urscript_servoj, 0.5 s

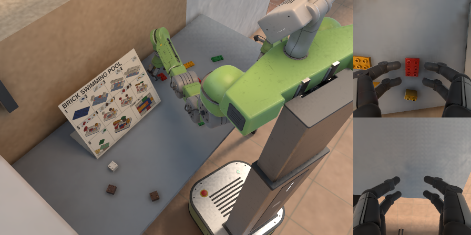R joints 31 -38 96 47 51 -135 87, 395 -382 69, 0 0 -100, 38 -92 0, 50, tips 19 -33 147, 18 33 147, -18 33 147, -18 -33 146. L joints -11 39 21 37 41 -119 -35, 646 88 20, -1 0 -100, -6 100 0, 42, tips 18 29 131, 18 -29 131, -18 -29 130, -18 29 130. Torso joints 634. Base. Camera -332 627 1249, 48 -31 -82, -54 -84 0
servoj([0.5330, -0.6557, 1.6826, 0.8290, 0.8821, -2.3571, 1.5231]) # right
rq_move(155) # right
set_thumb([0.019, -0.033, 0.147]) # right
set_index([0.018, 0.033, 0.147]) # right
set_middle([-0.018, 0.033, 0.147]) # right
set_ring([-0.018, -0.033, 0.146]) # right
servoj([-0.1892, 0.6732, 0.3698, 0.6398, 0.7098, -2.0800, -0.6157]) # left
rq_move(169) # left
set_thumb([0.018, 0.029, 0.131]) # left
set_index([0.018, -0.029, 0.131]) # left
set_middle([-0.018, -0.029, 0.130]) # left
set_ring([-0.018, 0.029, 0.130]) # left
set_torso([0.634])
set_base([0.000, 0.000, 0.0000])

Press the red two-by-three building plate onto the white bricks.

servoj([0.5324, -0.6540, 1.6820, 0.8275, 0.8820, -2.3572, 1.5237]) # right
set_index([0.018, 0.032, 0.146]) # right
set_middle([-0.018, 0.032, 0.147]) # right
set_ring([-0.018, -0.033, 0.147]) # right
servoj([-0.1884, 0.6997, 0.2930, 0.6193, 0.6502, -1.9711, -0.6761]) # left
rq_move(170) # left
set_thumb([0.018, 0.030, 0.130]) # left
set_base([0.000, 0.000, 0.0001])
